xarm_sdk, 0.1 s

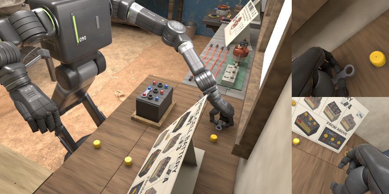R 325 -394 237, 0 0 -100, 100 0 0, 20, tips 15 22 124, 15 72 126, 6 44 74, -10 41 66, -21 39 59. L 665 146 15, 0 0 -100, -99 -16 0, 4, tips 18 -33 106, 18 -59 108, 7 -44 65, -10 -41 57, -21 -40 52. Base. Camera 780 -587 671, -46 65 -61, 81 58 2
right.set_servo_cartesian([325.2, -394.1, 237.0, 179.9, -0.1, 89.8])
right.set_gripper_position(180)
right.move_thumb(14.9, 22.3, 124.1)
right.move_index(15.2, 71.6, 125.6)
right.move_middle(6.1, 43.6, 74.0)
right.move_ring(-9.8, 40.5, 66.0)
right.move_little(-21.5, 39.1, 59.3)
left.set_servo_cartesian([665.0, 145.8, 14.9, 179.9, 0.0, -80.9])
left.set_gripper_position(36)
left.move_thumb(18.4, -32.7, 106.3)
left.move_index(18.3, -59.5, 108.0)
left.move_middle(6.6, -44.0, 64.7)
left.move_ring(-9.6, -40.7, 57.5)
left.move_little(-21.4, -40.1, 52.4)
base.move(0.0, 0.0, 0.0)

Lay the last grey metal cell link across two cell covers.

right.set_servo_cartesian([324.9, -394.2, 237.0, 179.8, -0.1, 89.8])
right.set_gripper_position(178)
right.move_thumb(15.0, 22.3, 124.1)
right.move_index(15.2, 70.8, 125.5)
right.move_middle(6.3, 43.5, 74.1)
right.move_ring(-9.9, 40.5, 66.1)
right.move_little(-21.3, 39.0, 58.8)
left.set_servo_cartesian([647.6, 143.0, 53.2, 179.9, 0.0, -80.9])
left.set_gripper_position(0)
left.move_thumb(18.6, -36.8, 103.9)
left.move_index(19.3, -53.8, 105.2)
left.move_middle(6.6, -44.0, 63.0)
left.move_ring(-10.1, -41.3, 56.7)
left.move_little(-21.2, -40.5, 51.4)
base.move(0.2, 0.0, 0.0)
